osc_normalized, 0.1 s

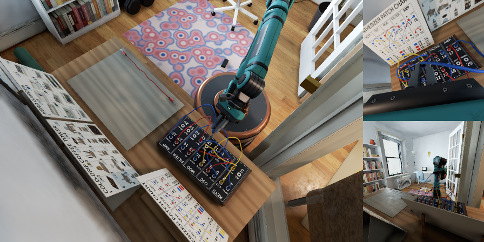R 578 71 271, 71 -9 -70, -31 -93 -20, 12. Base. Camera 1005 149 1113, -39 -23 -89, -60 79 6

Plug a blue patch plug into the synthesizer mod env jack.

[0.001, -0.001, -0.123, -0.046, 0.047, 0.048, 0.99, 0.000, 0.000, 0.000]
